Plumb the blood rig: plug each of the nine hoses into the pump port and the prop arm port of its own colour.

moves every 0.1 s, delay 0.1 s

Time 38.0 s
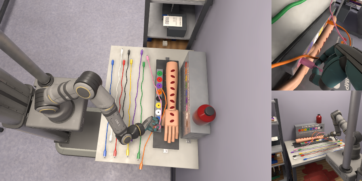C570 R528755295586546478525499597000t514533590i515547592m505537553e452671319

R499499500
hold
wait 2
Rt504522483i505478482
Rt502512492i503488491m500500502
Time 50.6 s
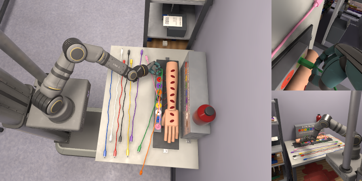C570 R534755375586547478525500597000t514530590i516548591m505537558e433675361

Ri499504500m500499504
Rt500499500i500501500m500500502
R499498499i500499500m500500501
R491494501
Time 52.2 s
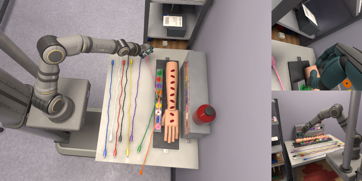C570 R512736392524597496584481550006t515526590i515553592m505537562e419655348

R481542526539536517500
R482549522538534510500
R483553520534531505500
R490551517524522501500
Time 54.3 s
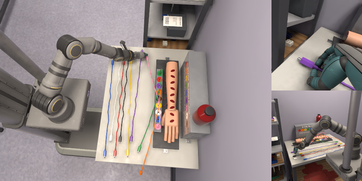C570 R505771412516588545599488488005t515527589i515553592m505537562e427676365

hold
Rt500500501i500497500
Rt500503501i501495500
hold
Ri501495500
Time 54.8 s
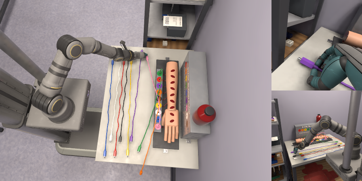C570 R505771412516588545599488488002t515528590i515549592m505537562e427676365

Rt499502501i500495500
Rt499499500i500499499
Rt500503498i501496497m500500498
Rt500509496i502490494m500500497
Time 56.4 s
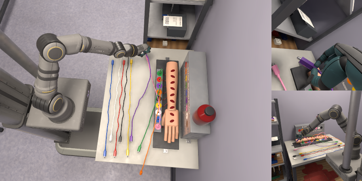C570 R512737392536593499580469552000t515530590i516545592m506538553e418656351

R516487437461474470500
R516499437461474471500e503499497
R518511440462474472500e512507506
R520522447466476477500
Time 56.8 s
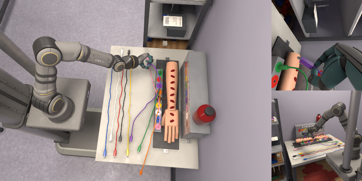C570 R519732371568570478549478584000t515530590i516545592m506538553e417652344

R523531457472480482500
R525535471482487489500
R526537483490493495500
R526532492
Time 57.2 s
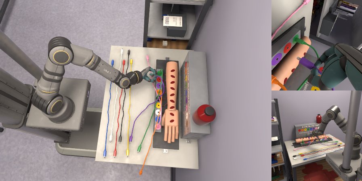C570 R527741357585548477526499596000t515530590i516545592m506538553e426659349

R524526496
R517516497t500507497i501494496
Rt500505498i501495497
R503502499
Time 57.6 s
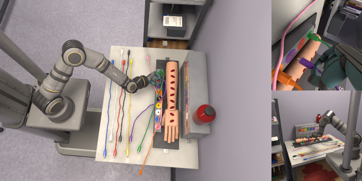C570 R534749356585547477525501597000t515530590i516545592m506538553e435668353

hold
hold
hold
R500499499
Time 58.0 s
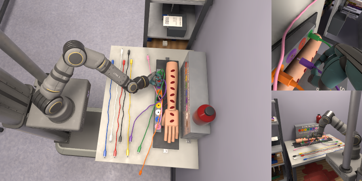C570 R534750356585547477525501597000t515530590i516545592m506538553e436669353

hold
R496501497
R493504496
R493506496
R496506498
R499506499
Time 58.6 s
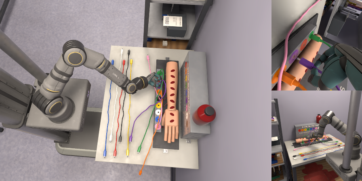C570 R533751355585547477525501597000t515530590i516545592m506538553e435669353

R500505499
R500504500
R500503500
R499503501
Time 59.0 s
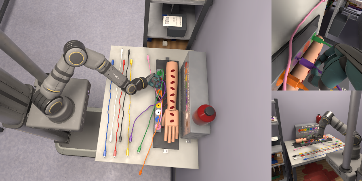C570 R532752355585547477525500597000t515530590i516545592m506538553e436670353

R500503500500499500500t501506497i501494496
Rt501508497i501493496
Rt502509496i502492495
Ri502491495
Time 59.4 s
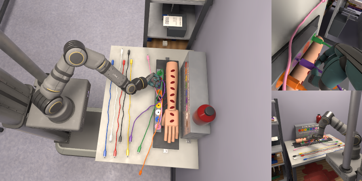C570 R532752356586547478525500597000t514530590i516545592m506538553e436670354

Rt502510495i502490494
Rt502511494i501489493
R500499498
R499494498
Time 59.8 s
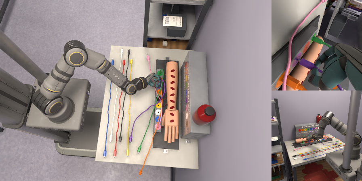C570 R532752356586547478525500597000t514531590i516545592m506538553e436670354

R499492498
R500492499t501509496i501491495
Rt501506497i500494497
Rt501505498i500495498
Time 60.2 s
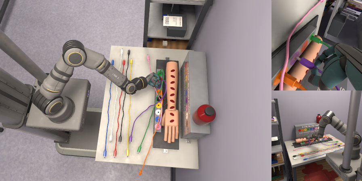C570 R532751355586547478525500597000t514531590i517545592m506538553e435669353

hold
hold
hold
hold
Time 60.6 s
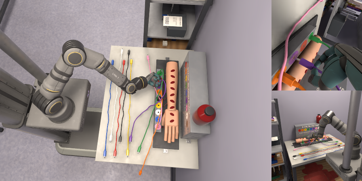C570 R532750355586547478525500597000t514530591i516545592m506538553e435668353

R504501500
R507503501
R507504501
R504505500
R501505500
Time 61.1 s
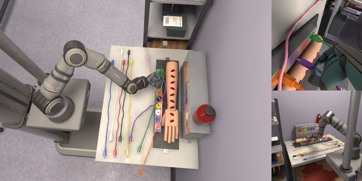C570 R534751356586547478525501597000t514530591i516545592m506538553e436670353

R500505499
R497505499
R495504498t501506497i501494496
R495504498t501507497i501493496
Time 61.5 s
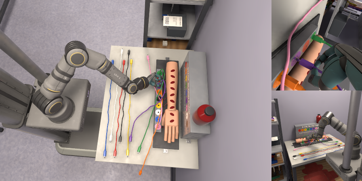C570 R534752356586547478525500597000t514530591i516545592m506538552e437671353

Rt502509496i502492495
R499503498t502510495i502491494
Ri502490494
Rt502511494i501488493
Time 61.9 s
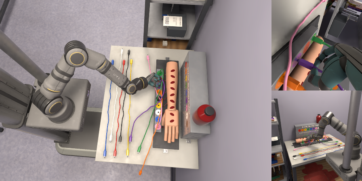C570 R533753356586547478524500597000t515530591i517546592m506538553e436670353

Rt502511494
R500503498t503518489i504483488m500500501
R500505498t505525482i506477480
R500508497t505525481i506477479
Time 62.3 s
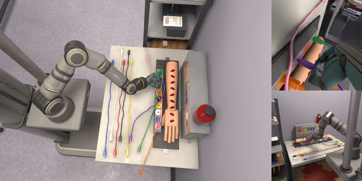C570 R532753356586547478525500597000t514531590i516545592m506538553e436671353

R499510496e502508505
R499512495m500500499
R498513495i506476479
R499514495
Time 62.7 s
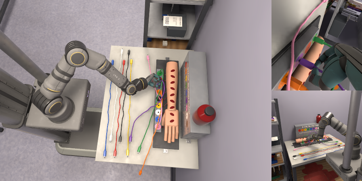C570 R532754355586546479524499597000t514532591i516546592m506538553e437672354

hold
R499509496
R499506497
R499504498
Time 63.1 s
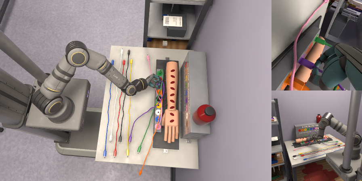C570 R532755355586546479524499597000t514532591i515546592m506538552e437673355

R500501499t506525480i507475478
R500500499
hold
hold
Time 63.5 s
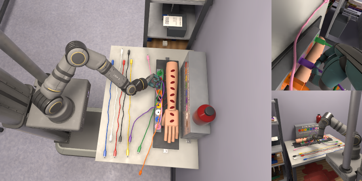C570 R532755355586547478525500597000t514532591i515546593m506538552e437672354

hold
Rt505523482i506477480m500500501
Rt503513491i503487490m500499504
Rt501500498i500501497m500497507
Rt500495500i499507499m500499505
Rt500494500i499507499m500500506
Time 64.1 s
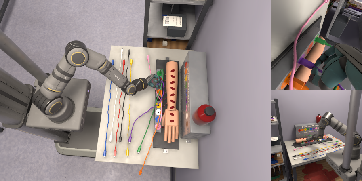C570 R532755355586547478525500597000t514531590i515547592m506536557e437672354

Rt500494500i499506500
Rt501497500i500502500m500501503
Rt501500500
R495497501i500499500
R486492503t500501500
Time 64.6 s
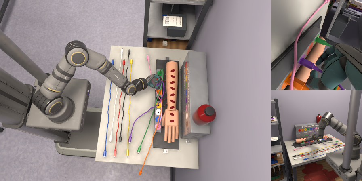C570 R532755355586547478525501597007t515526590i515553591m506537562e437672354

R480483500501498500500
R479473493502493500500
R483462479504486501500
R485452465506477503500e499467457
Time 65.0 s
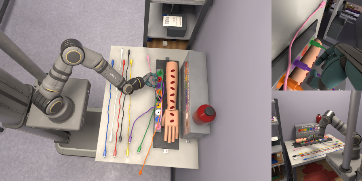C570 R527750356586547480522500597006t515526590i515553591m506537562e433667353

R484451450506468509500e507475451
R479459437504459517500e520490453
R472474428498455524500e532508458
R467486424491454530500e541522464
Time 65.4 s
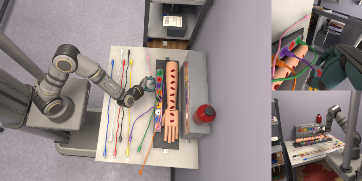C570 R522735344584553510491494599006t515527590i515553591m506537562e434658339

R463497424483455532500
R462505427476458532500e536529470
R463512431470460530500e527524472
R464517435466463527500e520522483
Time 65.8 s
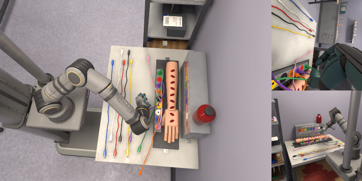C570 R510733321549579536445497583006t515527590i515553591m506537562e446665328

R466520439462464524500
R468523443459465520500
R470528445456466517500e507523533
R471535445455467513500e503526544
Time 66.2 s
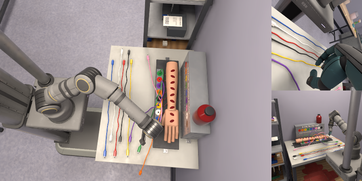C570 R497740300513598512416505554006t515527590i515553591m506537562e452672325

R473541447457469510500e501536553
R476544451462472506500e500549555
R483542458470478504500e501553545
R491539466481486501500e503544525
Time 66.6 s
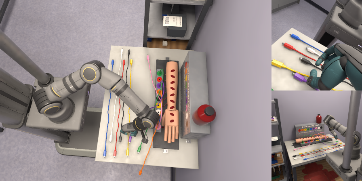C570 R487753281504595468402510517006t515527590i515553591m506537562e453682340

R497530476490493500500e506531507
R499520486e505516499
hold
hold
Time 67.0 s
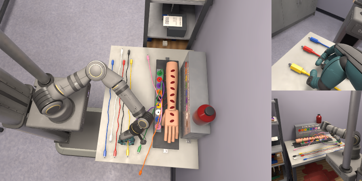C570 R485763272508588453401511504006t515527590i515553591m506537562e454694346

hold
hold
hold
R502507495
R503514491500500501500
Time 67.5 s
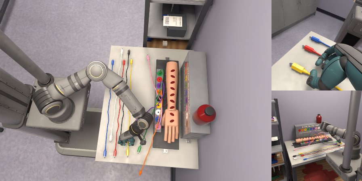C570 R485764271508588453401511503006t515527590i515553591m506537562e454695346

R503518488
R502516489
R501512492
R501510494
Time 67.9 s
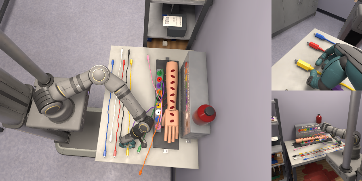C570 R486769268507588453401510503006t515527590i515553591m506537562e456698343

R501507496
hold
hold
Ri500500501
hold
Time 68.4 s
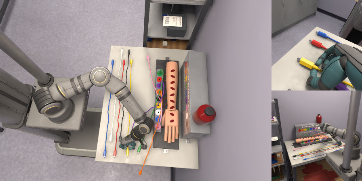C570 R486771267507588453401510503005t515527590i515552591m506537562e457700341

hold
Rt500504500i500496501
hold
Ri501496500
Rt500503500i501495500
Rt500498500i500499500
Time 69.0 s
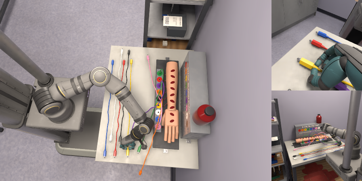C570 R486772267507588453401510503000t515530590i516548591m506537562e457700341

Rt500502498i500497498m500500499
Rt501508496i501492496m500500497
Rt501510496i502492496
R500492499500501499500t501505498i501496498m500500497
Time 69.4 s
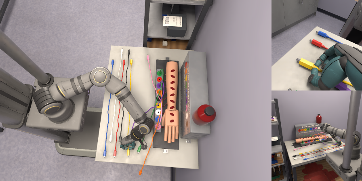C570 R486772267507588453401510503000t515530590i516546591m506537560e457700341

R500478499502501497500t500504498i500496498m500500497
R501462501507502494500t500504498i499496498
R503451506515505489500m500500497
R506446513524509484500
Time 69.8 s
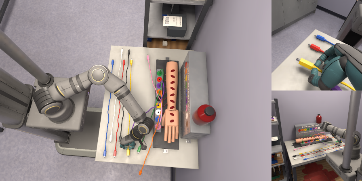C570 R486764267510589456401514505000t515530590i516546591m506537557e457696342

R510445520533514478500t501505498i501495498m500500498
R513448526539517474500t501506497i501494497m500500498
R517454531543519472500t501508497i501493497m500500498
R520460536544520472500t501509496i502492496m500501498
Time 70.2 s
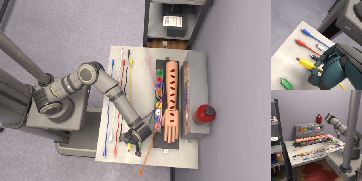C570 R490747275529595487410532528000t515530590i516545591m506537554e452676335

R523465541543521471500t501510495i502491495
R527470547541524470500t501511494i501490494
R529475554539527470500e474473491
R532482560536532473500t502511494e473475501
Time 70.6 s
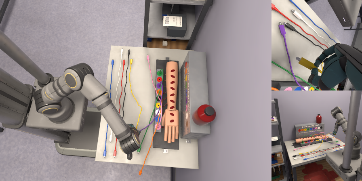C570 R499735290560578518434536565000t514531590i517545591m506538553e445663324

R533490565533537476500e470477509
R535499567529543481500e469479514
R536509566525547485500e472485520
R535520559521546491500
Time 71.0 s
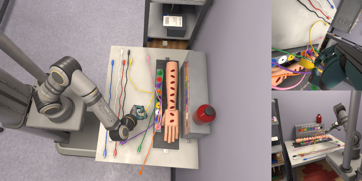C570 R511731311585551510477520595000t514531590i518545591m506538553e435655326

R533529548516540496500
R530535533512530499500
R529538519507518500500
R527537508503509500500
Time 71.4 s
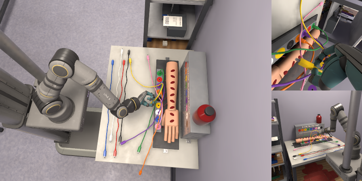C570 R523739325587546481520502598000t514531590i518545591m506538553e433655334

R527532502
R521524499
R513513499
Rt502508496i500493496
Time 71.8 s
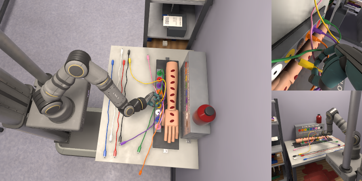C570 R531749326586547478525500597000t514531590i518545591m506538553e442665338

R501501500t501505498i499496498
hold
hold
hold
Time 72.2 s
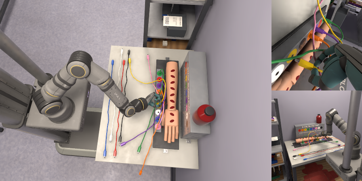C570 R532750326586547478525501597000t514531591i516545592m506538553e443666338

hold
R502502501
R503505503
R503509503
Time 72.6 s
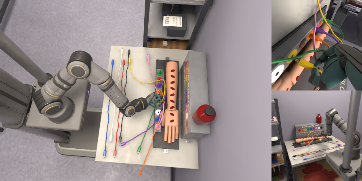C570 R532750326586547478525501597000t514531591i516545592m506538553e443666339

R501510502
R500508500
hold
R497502498
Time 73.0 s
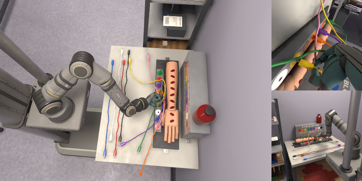C570 R532753327586547478525501597000t513531591i516545592m506538553e445668339

R495502497t502507497i501494497
R493501495t502508496i501493496
R492501494t503509495i502492495
Rt503510495i502491495
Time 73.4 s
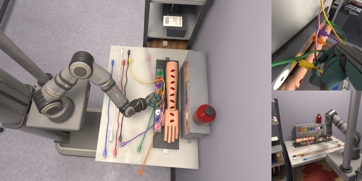C570 R531753326586547478525500597000t513531591i516545592m506538553e445668339

Rt503511494i501490494
Rt501512493i499489493
hold
hold
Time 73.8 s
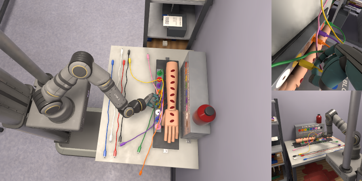C570 R530753326586547478525500597000t513531590i516546592m506538553e444668339

hold
hold
hold
hold
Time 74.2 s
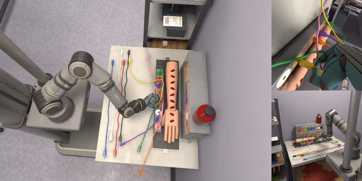C570 R530753326586547478525500597000t513531590i516546592m506538553e444668339

hold
hold
R499504498t503514492i503486491
R499507497t505521485i505480484m500500501e503506503
